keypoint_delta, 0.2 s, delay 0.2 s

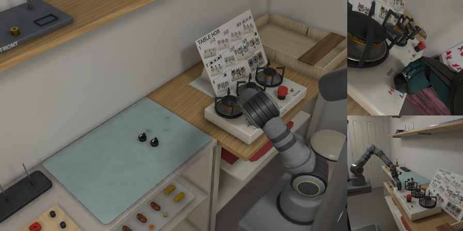R 306 1082 1177, -1 100 3, 66 -2 75, 24, tips 13 20 104, 18 57 105, 4 55 104. Base. Camera 1159, -2 66 75, 100 3 0

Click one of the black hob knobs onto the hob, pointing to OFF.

R500502500510500509490501486t503530489i499479493m500492497 B500500500
